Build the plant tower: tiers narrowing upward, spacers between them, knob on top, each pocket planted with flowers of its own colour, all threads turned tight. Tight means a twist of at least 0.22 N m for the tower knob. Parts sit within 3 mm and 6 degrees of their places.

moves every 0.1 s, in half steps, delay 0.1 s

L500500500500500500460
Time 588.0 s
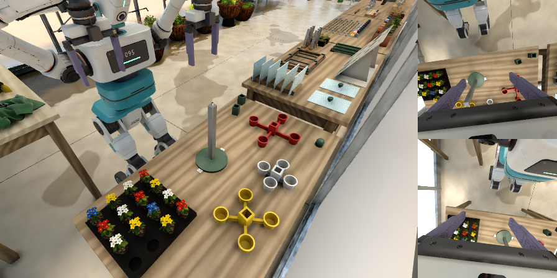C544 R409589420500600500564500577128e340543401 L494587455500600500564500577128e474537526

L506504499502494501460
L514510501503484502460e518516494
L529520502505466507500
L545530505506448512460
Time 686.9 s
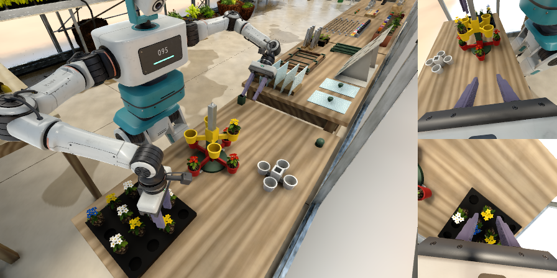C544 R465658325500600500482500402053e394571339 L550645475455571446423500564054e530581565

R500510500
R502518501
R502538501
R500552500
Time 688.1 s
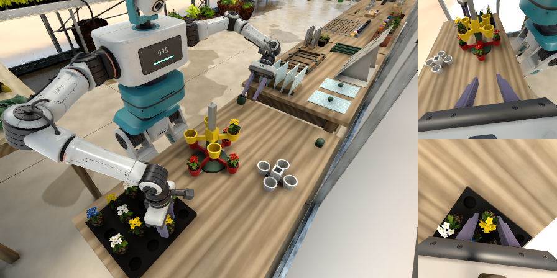C544 R465676325500600500483500402053e399577339 L550645475455571446423500564054e530581565

R500500500500500500496
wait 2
R500498500500500500497
hold
R500500500500500500497
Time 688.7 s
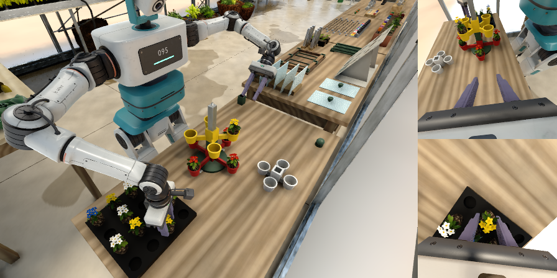C544 R465676326500600500483500402046e398577339 L550645475455571446423500564054e530581565

hold
R500500500500500500497
hold
hold
R500500500500500500496
R500500500500500500509
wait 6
R500488500
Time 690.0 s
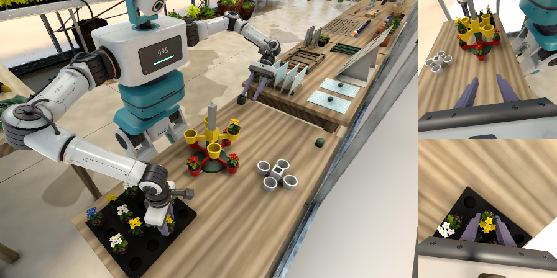C544 R465676325500600500483500402042e398577339 L550645475455571446423500564054e530581565

R500472500
R500448503
R501428508
R502422527500502500500e486462504
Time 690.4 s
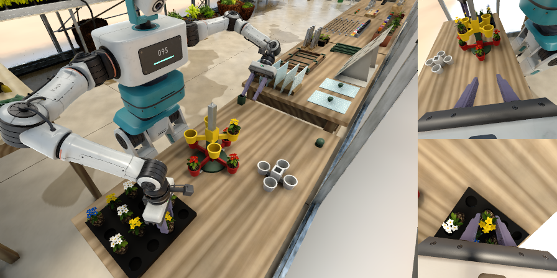C544 R465670326500600500483500402042e396574339 L550645475455571446423500564054e530581565

R506424548500504500500e488462506
R508428565502506501500
R509432576502506501500
R510432581502504501500
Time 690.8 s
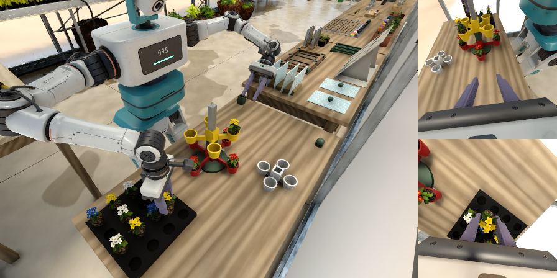C544 R466653335500600500480500402042e393567340 L550645475455571446423500564054e530581565

R508432583502504501500
R511432583500506500500
R511432583502506501500
R510432581502506501500e524458511
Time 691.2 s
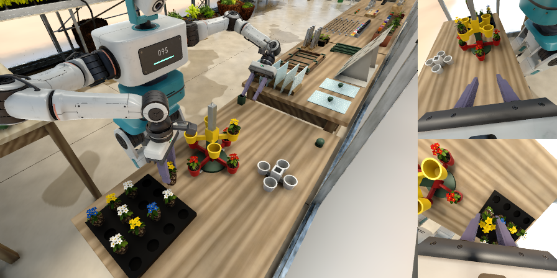C544 R468638354500600499476499403042e395560341 L550645475455571446423500564054e530581565

R510432581503506500500e524454514
R511434583503504500500
R511440583502504501500
R521456583500506500500
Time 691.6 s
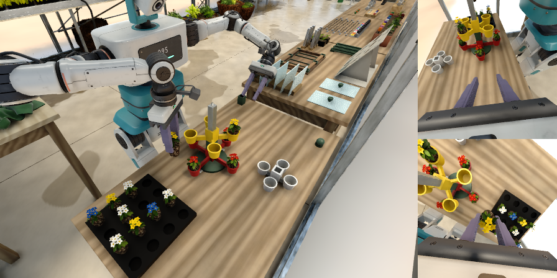C544 R470622372500600500472500404042e400551344 L550645475455571446423500564054e530581565

R533478584500508500500
R546500587503506500500e578468531
R555516589503506500500
R556522587501508498500
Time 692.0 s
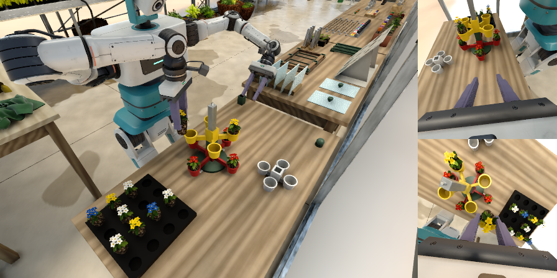C544 R477617391500600500467500406042e415542350 L550645475455571446423500564054e530581565

R555524589501508498500
R557524589501506498500
R557524589501506498500
R555522585501506498500
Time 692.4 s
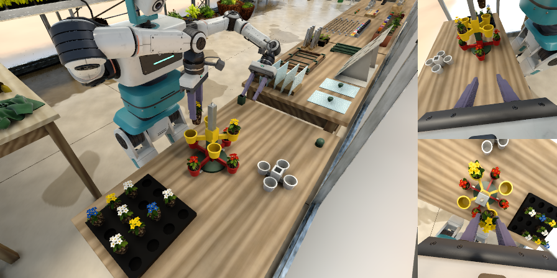C544 R489622411499600500462499408042e436540361 L550645475455571446423500564054e530581565

R550520578501506498500e566500562
R537514557
R524508534500504497500
R510504516
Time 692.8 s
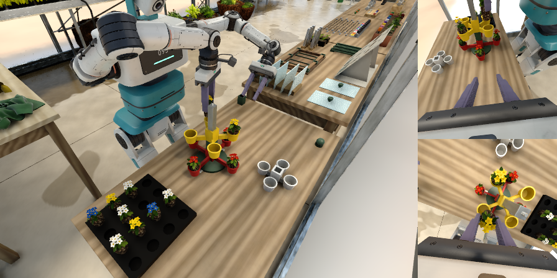C544 R500626428499600500458499409042e451540374 L550645475455571446423500564054e530581565

hold
hold
R501498498
R501502498
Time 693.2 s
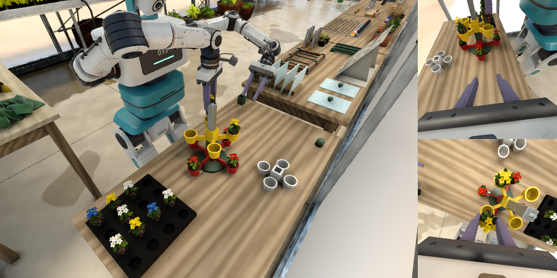C544 R501627430500600500457500410042e452540376 L550645475455571446423500564054e530581565

R500512500
R500524500
R501542498
R501556498502498501500
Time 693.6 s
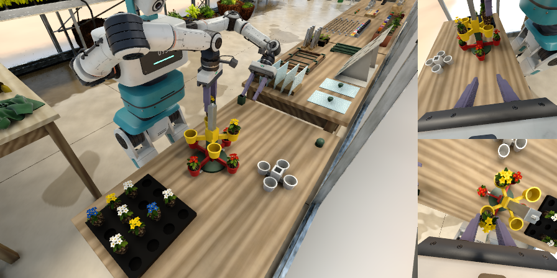C544 R501630430500600500457500410042e453541376 L550645475455571446423500564054e530581565

R501552498
R500540500
R500524500
R500514500498500499511
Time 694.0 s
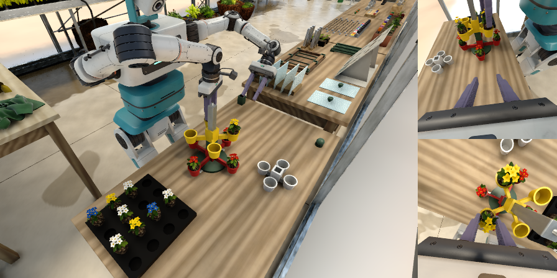C544 R501640429499600500458500409042e456546375 L550645475455571446423500564054e530581565

hold
hold
hold
hold
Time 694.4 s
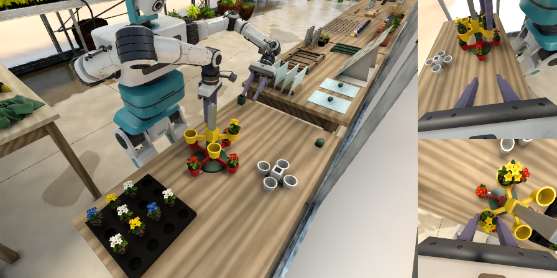C544 R501642429500600500458500409048e457547376 L550645475455571446423500564054e530581565

hold
R500488500
R500472500
R500450500
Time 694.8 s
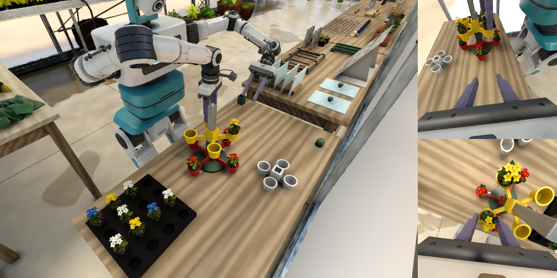C544 R501640429500600500458500409053e457546376 L550645475455571446423500564054e530581565

R498432496
R491426485
R482430471
R470438448502500501500
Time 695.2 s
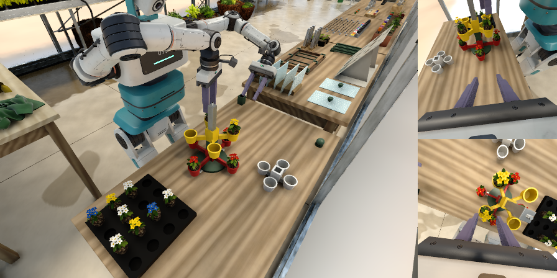C544 R500626427500600500458500409053e452541374 L550645475455571446423500564054e530581565

R461446431
R454458423
R454470420499498502500
R452496419499492502500e429508451
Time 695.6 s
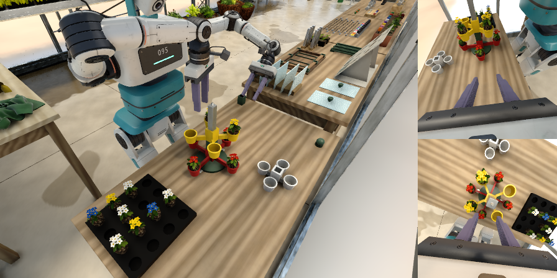C544 R493615414500600501458501409053e437537363 L550645475455571446423500564054e530581565

R453520417499488502500
R453534417499488502500
R452544419499486502500
R452546419500486500500
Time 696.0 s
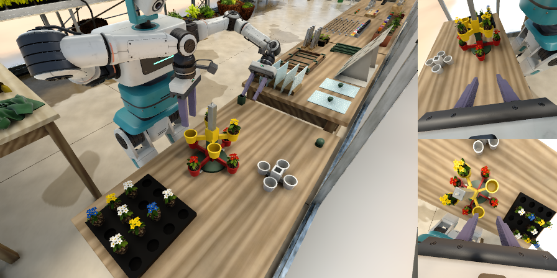C544 R481619393500600500466500406053e421542352 L550645475455571446423500564054e530581565

R453546417500486500500
R453546417499486502500e429540474
R454546420497486500500e428536481
R454544420497486500500e427540486
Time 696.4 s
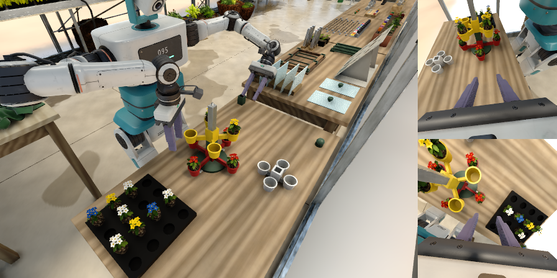C544 R470630375500600501477501403053e404552344 L550645475455571446423500564054e530581565

R452544419499484502500e431540491
R453544417500484500500
R453546417500486500500
R453546417499486502500
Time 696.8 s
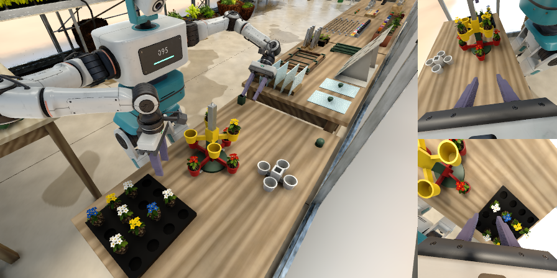C544 R459640357500600501488501401053e388562341 L550645475455571446423500564054e530581565

R452544419497486500500
R452544419497486500500
R453546417500486500500
R455544421500486500500e467516510
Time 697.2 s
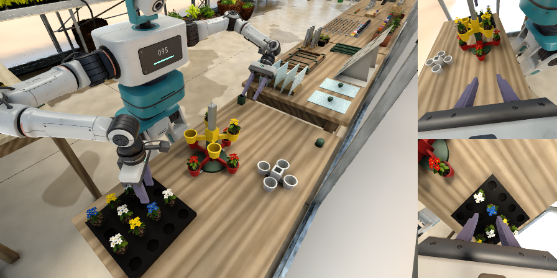C544 R449650338500600501499501400053e376570343 L550645475455571446423500564054e530581565

R459540429497486500500
R471528446497490500500
R480518467499494502500
R492508484
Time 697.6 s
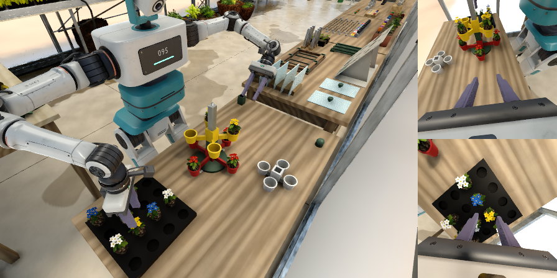C544 R441658324500600501508501400053e371574344 L550645475455571446423500564054e530582565

R498502496
hold
hold
R500508500
R500520500
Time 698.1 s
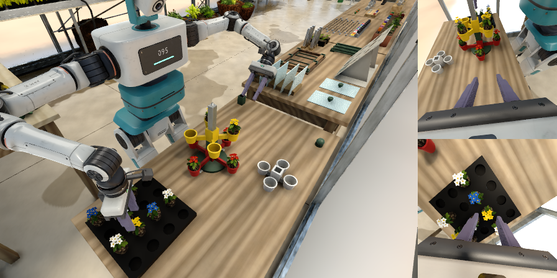C544 R440658323500600500509500400053e371574344 L550645475455571446423500564054e530582565

R500538500
R500552500500500497500
R502558501
R500556500
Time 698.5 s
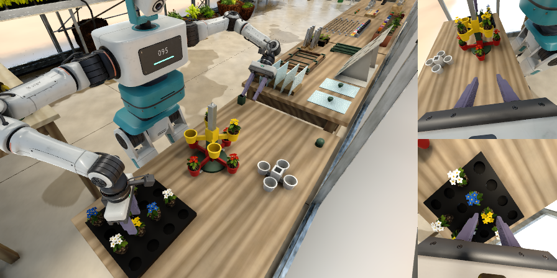C544 R440666323500600500508500400053e372576344 L550645475455571446423500564054e530582565

R500542500
R500526500
hold
R501502498
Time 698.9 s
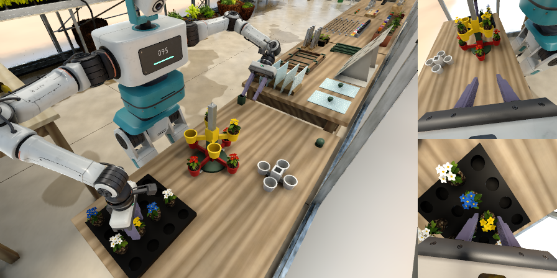C544 R440676323500600500508500400053e374578343 L550645475455571446423500564054e530582565

R501500498500498500497
R500500500
hold
hold
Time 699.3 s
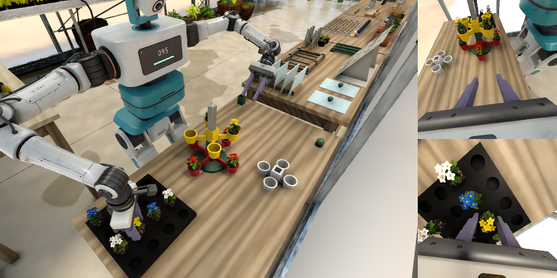C544 R440676323500600500509500400053e374578343 L550645475455571446423500564054e530582565

R500500500500500500497
hold
R500500500500500500497
hold
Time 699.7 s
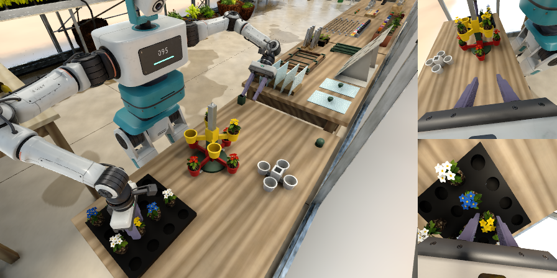C544 R440676323500600500509500400047e374578343 L550645475455571446423500564054e530582565

R500500500500500500497
hold
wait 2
R500488500
R500472500
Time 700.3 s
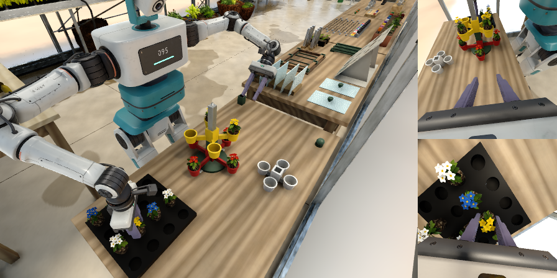C544 R440676323500600500509500400042e374578343 L550645475455571446423500564054e530582565

R502448501500502500500
R505430504500504500500
R513418513500510500500
R523414523500518500500
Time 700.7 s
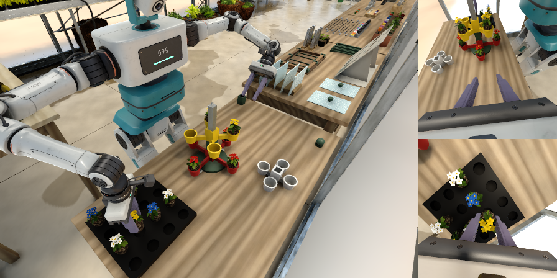C544 R441663324501600500507500400042e371576344 L550645475455571446423500564054e530582565

R532414530500526500500
R539414538502532501500
R545418543502536501500
R548426546502540501500
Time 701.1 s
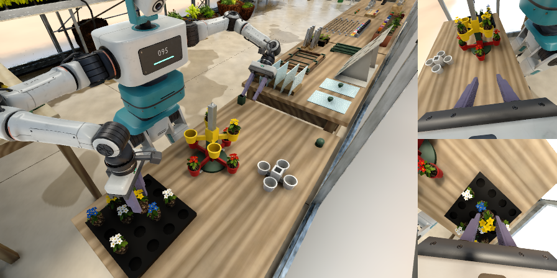C544 R449644331501600500485500401042e373572343 L550645475455571446423500564054e530582565

R556446555502546501500
R566466562500552500500e563464491
R571480569500558500500e573462494
R574486571500562500500e578464498
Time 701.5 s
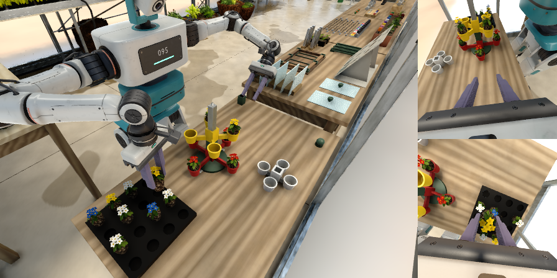C544 R462633344500600500451500413042e385564341 L550645475455571446423500564054e530581565

R575490572500562500500e584468503
R575490572501562498500e585470509
R575488572501562498500
R575488572501562498500
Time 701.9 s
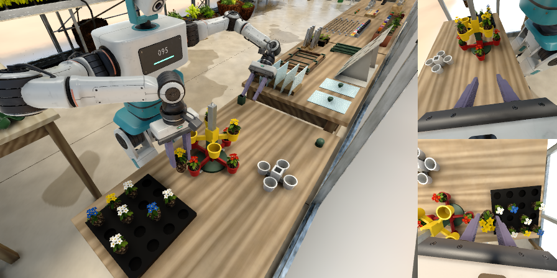C544 R479631360500600499416499445042e404557342 L550645475455571446423500564054e530581565

R575490572501562498500
R574490571501562498500
R571488569501560498500
R567490563501556498500e573476543
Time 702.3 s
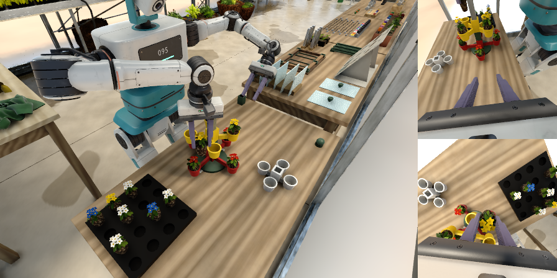C544 R495628376500600500401500490042e424551348 L550645475455571446423500564054e530581565

R550492547500542500500
R530494529500526500500
R513498513
hold
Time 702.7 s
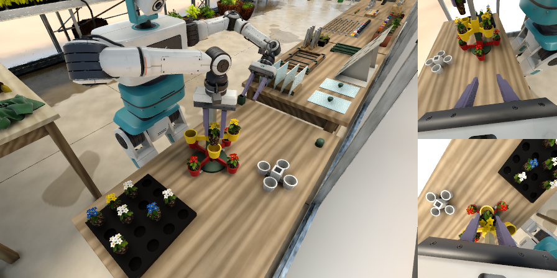C544 R505627386499600500402499517042e437548356 L550645475455571446423500564054e530581565

R500500500501500498500
hold
R500502500
R500512500
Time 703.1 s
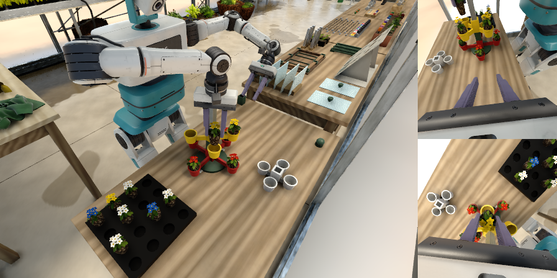C544 R505627386500600501402500518042e437548356 L550645475455571446423500564054e530581565

R498526499
R500544497498500499500
R501556498
R500552500
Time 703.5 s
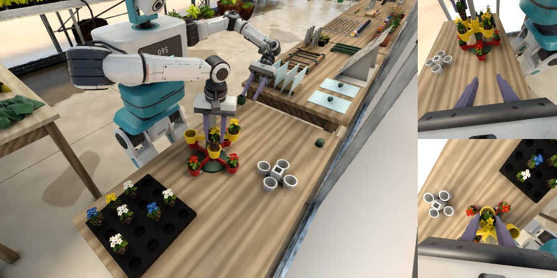C544 R505634386500600500402500518042e437550355 L550645475455571446423500564054e530581565

R500540500
R500526500
R500514500500500500511
R500506500
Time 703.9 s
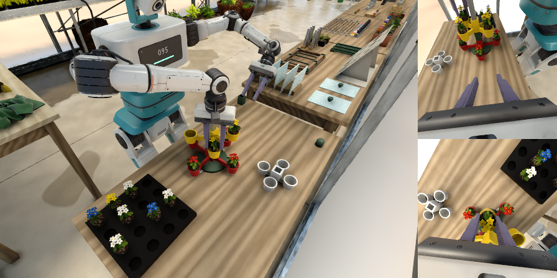C544 R505642385500600500402500518042e439554355 L550645475455571446423500564054e530581565

hold
hold
hold
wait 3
R500486500
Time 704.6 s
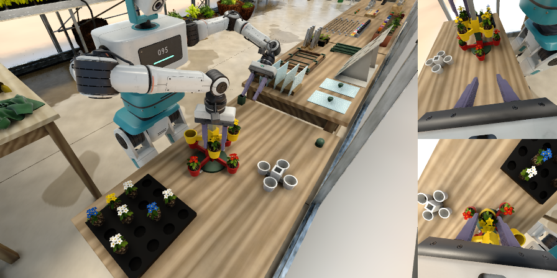C544 R505643386500600500402500518053e439554355 L550645475455571446423500564054e530581565

R500470500
R500448500
R497430498500498500500
R483422492500488500500
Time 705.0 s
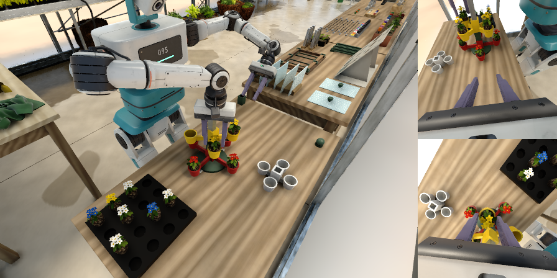C544 R505636386501600500402501518053e438552355 L550645475455571446423500564054e530581565

R466424486500478500500
R443432475500464500500
R426442467499452502500
R419464467500448503500
